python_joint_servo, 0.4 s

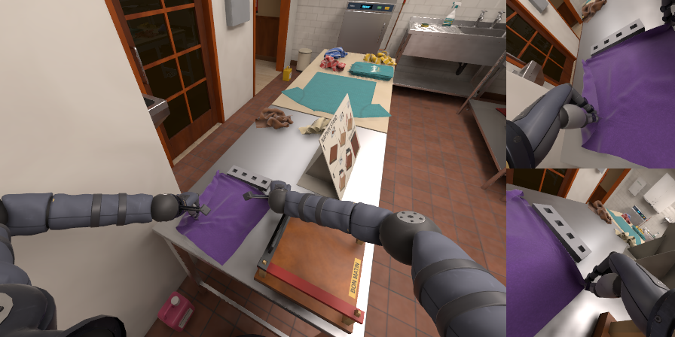R joints 66 2 -107 61 22 -51 91, 633 58 25, 17 1 -99, 98 11 17, 0, tips 13 43 125, 20 51 126, 6 45 63, -10 43 56, -22 42 51. L joints 55 68 -94 113 20 -52 85, 473 319 54, 0 -1 -100, -99 -16 0, 0, tips 16 -41 126, 18 -54 126, 6 -45 63, -10 -43 56, -22 -41 51. Torso joints 801. Base. Head 14 45. Camera 129 20 695, 69 17 -71, 24 -97 0
right.servo_j([1.150, 0.028, -1.866, 1.058, 0.377, -0.890, 1.583])
right.gripper.move(0.000)
right.move_thumb(0.013, 0.043, 0.125)
right.move_index(0.020, 0.051, 0.126)
right.move_middle(0.006, 0.045, 0.063)
right.move_ring(-0.010, 0.043, 0.056)
right.move_little(-0.022, 0.042, 0.051)
left.servo_j([0.964, 1.180, -1.637, 1.965, 0.342, -0.902, 1.487])
left.gripper.move(0.000)
left.move_thumb(0.016, -0.041, 0.126)
left.move_index(0.018, -0.054, 0.126)
left.move_middle(0.006, -0.045, 0.063)
left.move_ring(-0.010, -0.043, 0.056)
left.move_little(-0.022, -0.041, 0.051)
torso.move(0.801)
base.move(0.000, 0.000, 0.000)
head.move(0.245, 0.784)

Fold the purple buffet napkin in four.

right.servo_j([1.150, 0.028, -1.866, 1.059, 0.376, -0.890, 1.583])
right.move_thumb(0.016, 0.056, 0.120)
right.move_index(0.019, 0.037, 0.120)
right.move_ring(-0.011, 0.043, 0.055)
left.servo_j([0.974, 1.200, -1.639, 1.961, 0.362, -0.870, 1.450])
left.move_thumb(0.016, -0.056, 0.121)
left.move_index(0.019, -0.039, 0.121)
left.move_little(-0.021, -0.041, 0.051)
